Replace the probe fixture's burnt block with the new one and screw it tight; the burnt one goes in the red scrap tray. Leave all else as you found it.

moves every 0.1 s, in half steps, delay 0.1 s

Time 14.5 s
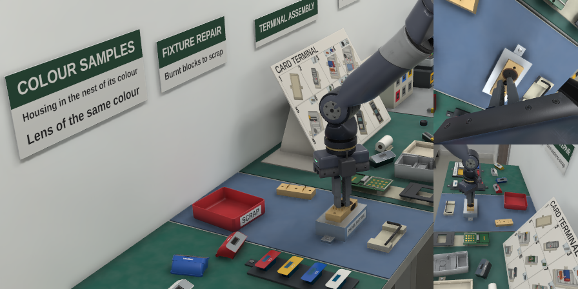C522 R558688605500600500593500538009e604566573

R499500503501396502500
R499500503501396502500
R498500501499396503500
R498500501499396503500
R498500501499396503500
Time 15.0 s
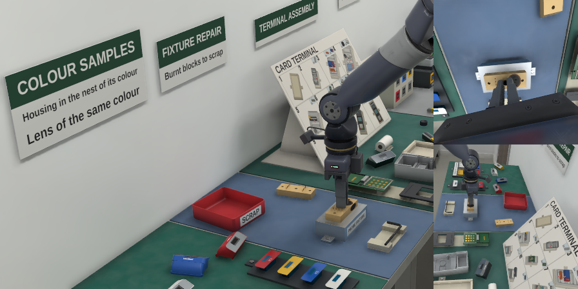C522 R558688605501600500519500598009e604566573

R498500501498398501500
R498500501498396501500
R498500501498398501500
R498500501499398503500
R498500501498398501500
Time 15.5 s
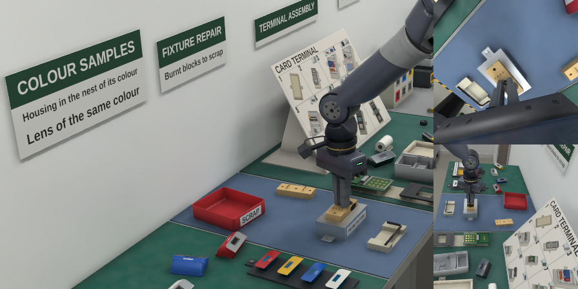C522 R558688605501600500430500572009e604566573

R497500499498396501500
R497500499498398501500
R499500498498396501500
R499500498498398501500
R499500498498398501500
